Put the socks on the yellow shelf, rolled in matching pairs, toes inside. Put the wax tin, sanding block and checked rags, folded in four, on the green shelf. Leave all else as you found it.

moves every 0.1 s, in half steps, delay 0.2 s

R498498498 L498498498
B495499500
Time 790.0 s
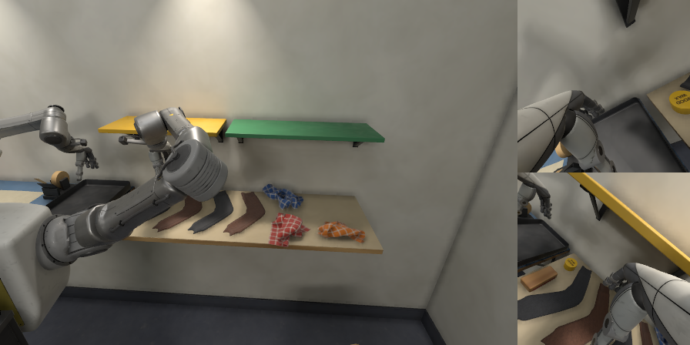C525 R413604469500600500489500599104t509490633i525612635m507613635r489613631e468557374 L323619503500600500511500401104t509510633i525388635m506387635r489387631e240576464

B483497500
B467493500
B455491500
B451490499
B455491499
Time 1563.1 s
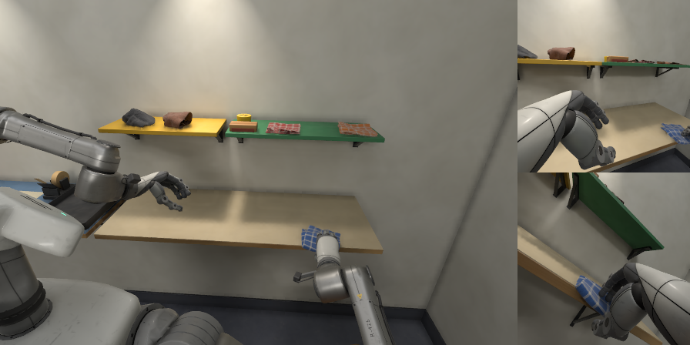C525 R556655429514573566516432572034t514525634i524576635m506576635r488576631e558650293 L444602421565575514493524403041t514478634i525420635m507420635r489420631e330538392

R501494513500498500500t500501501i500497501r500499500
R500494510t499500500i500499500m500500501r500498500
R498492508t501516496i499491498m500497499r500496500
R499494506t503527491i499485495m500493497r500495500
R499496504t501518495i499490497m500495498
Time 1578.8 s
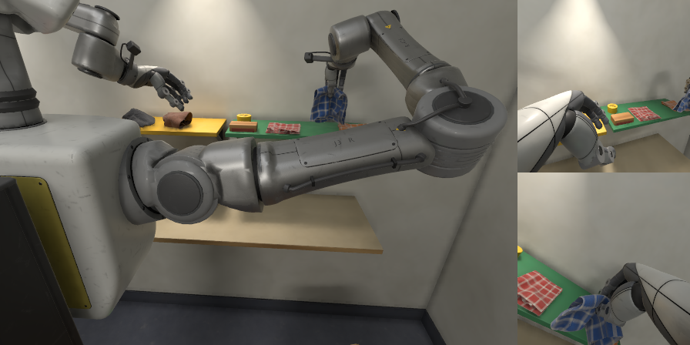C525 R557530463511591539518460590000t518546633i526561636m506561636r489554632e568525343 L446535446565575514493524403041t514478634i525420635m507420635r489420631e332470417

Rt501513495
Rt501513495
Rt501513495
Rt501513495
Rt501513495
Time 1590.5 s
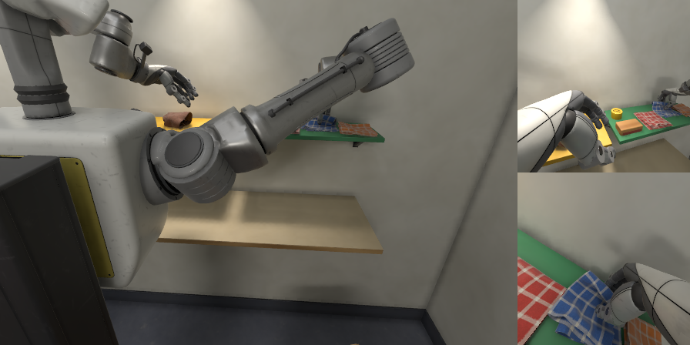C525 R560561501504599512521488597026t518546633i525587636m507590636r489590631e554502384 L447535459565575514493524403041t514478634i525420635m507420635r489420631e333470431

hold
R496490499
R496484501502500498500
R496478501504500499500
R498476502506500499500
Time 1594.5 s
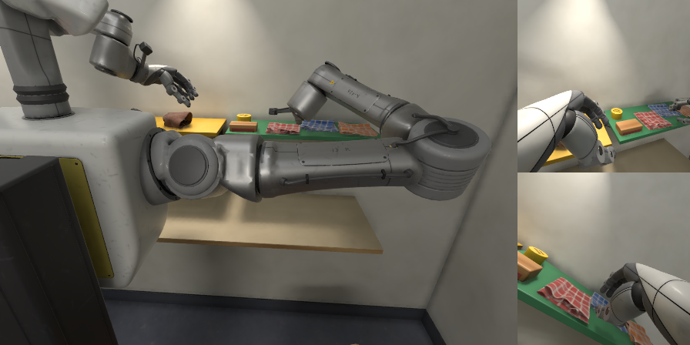C525 R535555471512578561514438577027t518546633i524590636m507590636r489590631e570538345 L447535459565575514493524403041t514478634i525420635m507420635r489420631e333470431

R492524500506500499500
R491522502506500499500
R493516503
R494512501502500498500
hold
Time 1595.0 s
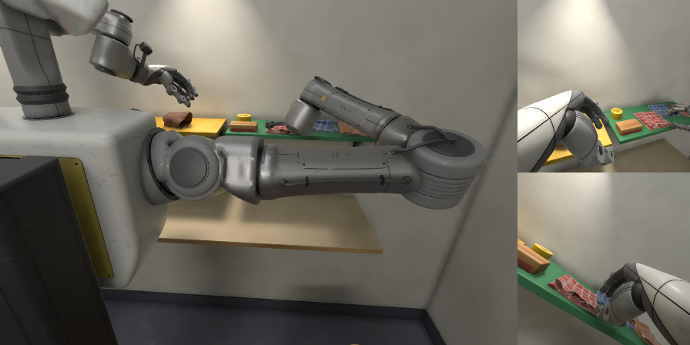C525 R533561472512575565514434574027t518546633i524590636m507590636r489590631e571541346 L448535459565575514493524403041t514478634i525420635m507420635r489420631e333470431

hold
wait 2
R498498498
R500498498
hold
R498498498
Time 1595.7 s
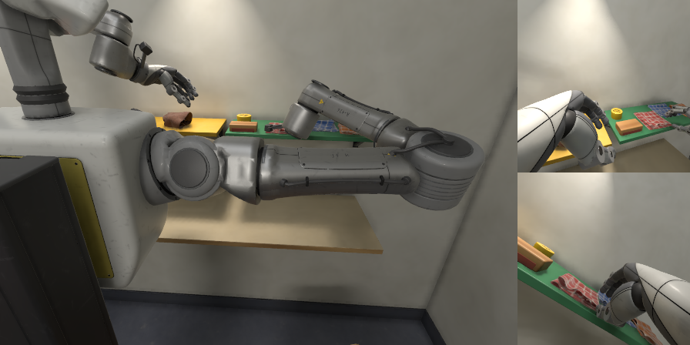C525 R533562472512575565513433573027t518546633i524590636m507590636r489590631e571542346 L447535459565575514493524403041t514478634i525420635m507420635r489420631e333470431

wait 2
R492498500
R487498501
R483496505
R481496504
R483496505
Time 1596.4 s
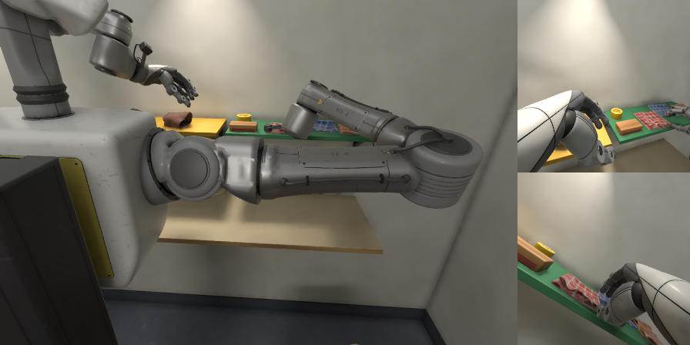C525 R532562473512575565513433573027t518546633i524590636m507590636r489590631e571540349 L447535459565575514493524403041t514478634i525420635m507420635r489420631e333470431

R487496505e498474518
R491498506
R494498507
R496498509
R498498512
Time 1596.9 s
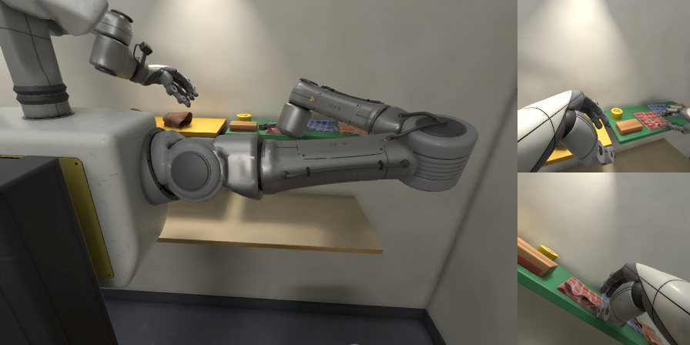C525 R529562475512575565513433573027t518546633i524590636m507590636r489590631e571535353 L447535459565575514493524403041t514478634i525420635m507420635r489420631e334470431

R496498509
R497498505
hold
hold
hold
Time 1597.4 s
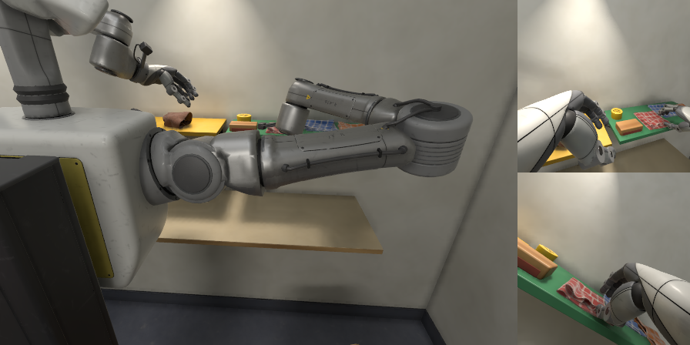C525 R529562478512575565513433573027t518546633i524590636m507590636r489590631e570531355 L447535459565575514493524403041t514478634i525420635m507420635r489420631e334470431

hold
R498494498
R498490498
R498488498
R498486500
R498484500
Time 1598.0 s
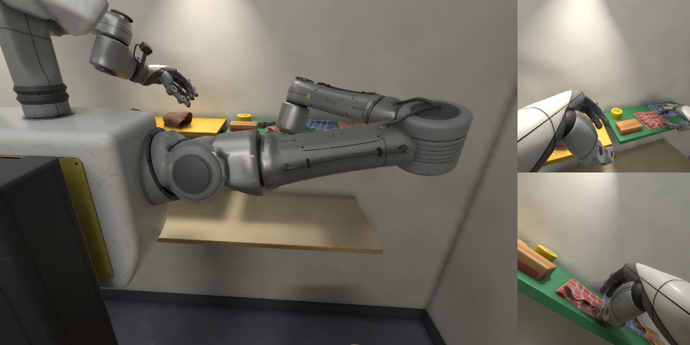C525 R529561478512575565513434573027t518546633i524590636m507590636r489590631e570531355 L447535459565575514493524403041t514478634i525420635m507420635r489420631e333470431

R498484500
R498482500
R500480502
R500482502
R500486500
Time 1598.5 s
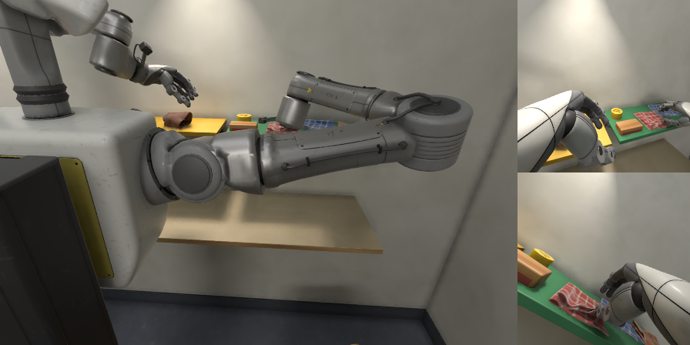C525 R529557479512575565513434573027t518546633i524590636m507590636r489590631e570529356 L447535459565575514493524403041t514478634i525420635m507420635r489420631e333470431

hold
R498496498
hold
hold
R498500491
